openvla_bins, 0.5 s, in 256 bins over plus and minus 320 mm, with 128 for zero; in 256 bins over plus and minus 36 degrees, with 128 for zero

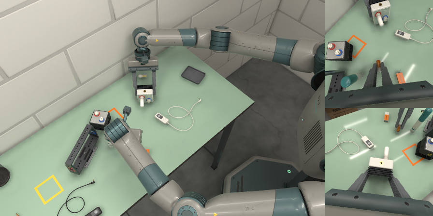R -78 -74 1327, 3 84 54, -100 5 -1, 70. L -134 127 1194, 5 20 98, 100 7 -7, 15. Base. Camera 1099, -1 -55 -84

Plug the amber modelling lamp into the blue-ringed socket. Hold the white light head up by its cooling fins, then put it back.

128 115 106 126 131 130 119 129 113 103 140 121 103 0 128 128 128
